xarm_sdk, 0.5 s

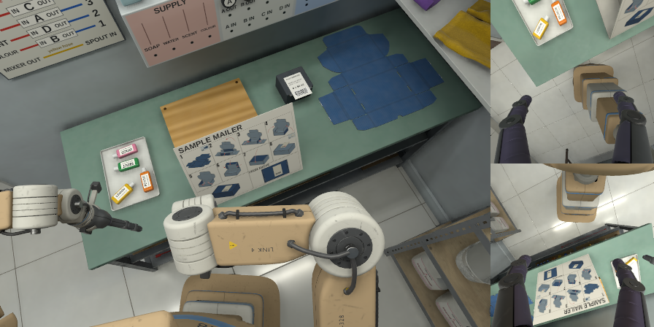R 280 -47 440, 0 0 -100, 0 100 0, 126, tips 0 -74 146, 0 74 147. L 318 260 326, 0 0 -100, 0 -100 0, 126, tips 0 75 146, 0 -74 147. Base. Camera 176 -151 1173, 37 6 -93, 5 -100 -4
right.set_servo_cartesian([280.0, -47.0, 440.3, -179.8, -0.1, -179.9])
right.set_gripper_position(850)
right.move_thumb(0.0, -74.4, 146.1)
right.move_index(0.0, 73.6, 146.7)
left.set_servo_cartesian([318.1, 260.3, 326.2, 179.8, 0.1, 0.1])
left.set_gripper_position(850)
left.move_thumb(0.0, 74.6, 146.0)
left.move_index(0.0, -74.0, 146.6)
base.move(0.0, 0.0, 0.0)

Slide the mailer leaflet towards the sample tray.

right.set_servo_cartesian([281.3, -47.4, 440.5, -179.8, -0.1, -179.9])
left.set_servo_cartesian([319.1, 260.0, 326.3, 179.9, 0.1, 0.1])
base.move(66.1, 26.4, -5.8)
